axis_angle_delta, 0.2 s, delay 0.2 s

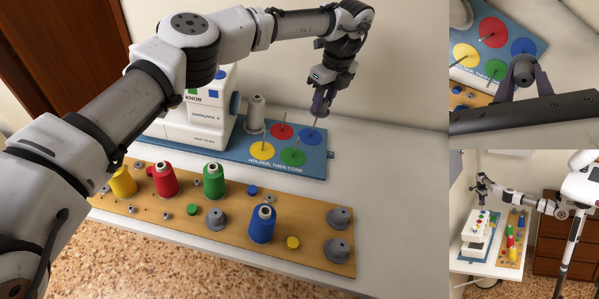R 919 -117 140, 0 -1 -100, 88 -47 1, 33. Base. Camera 324 -201 588, 54 37 -76, 55 -83 -1

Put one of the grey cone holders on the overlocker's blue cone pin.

position: -0.1 0.1 -2.1; gripper: 2.8
base: 0.0 0.0 0.0
